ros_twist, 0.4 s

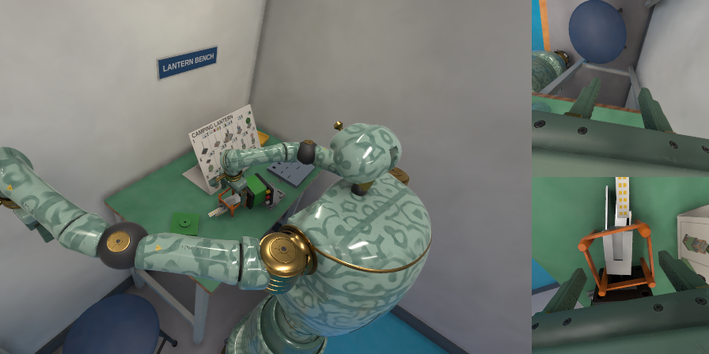R 489 20 94, 2 -16 -99, 99 15 0, 103. L 521 613 255, 0 0 -100, 97 25 0, 54. Base. Camera -72 533 923, 47 -57 -67, -63 -75 20

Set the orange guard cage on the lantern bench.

right_twist: {linear: {x: 0.002, y: -0.005, z: -0.045}, angular: {x: 0.00, y: 0.00, z: 0.00}}
right_gripper: {position: 0.103}
left_twist: {linear: {x: 0.000, y: 0.000, z: 0.000}, angular: {x: 0.00, y: 0.00, z: 0.00}}
left_gripper: {position: 0.054}
cmd_vel: {linear: {x: 0.000, y: 0.000}, angular: {z: 0.000}}
